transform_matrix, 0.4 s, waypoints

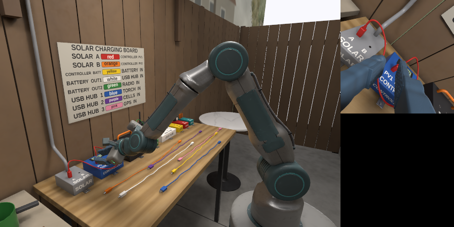R 636 303 130, 89 17 -42, 38 -79 48, 22. Base. Camera -72 662 513, 64 -72 -27, -74 -67 0
matrix: 0.251 0.377 0.892 0.636 0.584 -0.794 0.171 0.303 0.772 0.478 -0.419 0.130; gripper: 0.022
base: 0.000 0.000 0.000

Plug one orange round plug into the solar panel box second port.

matrix: 0.089 0.653 0.752 0.624 0.840 -0.455 0.296 0.314 0.536 0.605 -0.589 0.127
